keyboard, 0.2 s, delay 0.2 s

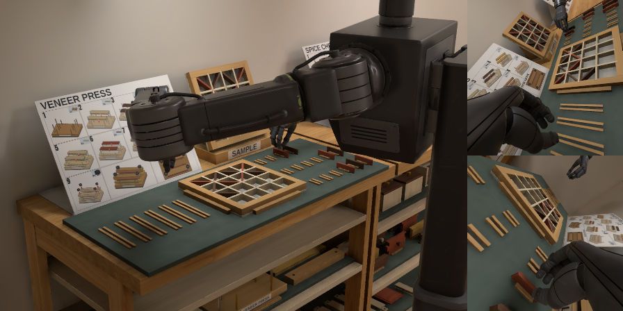R 144 655 1852, -19 98 6, -72 -10 -69, 13, tips 12 27 105, 19 51 105, 5 52 105, -8 33 56, -18 33 51. L -150 540 1382, 0 100 0, -2 0 -100, 13, tips 13 -27 105, 20 -52 106, 5 -52 105, -8 -34 56, -18 -33 50. Base. Camera 705, 0 35 94, 100 0 0

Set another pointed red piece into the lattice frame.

R> f3
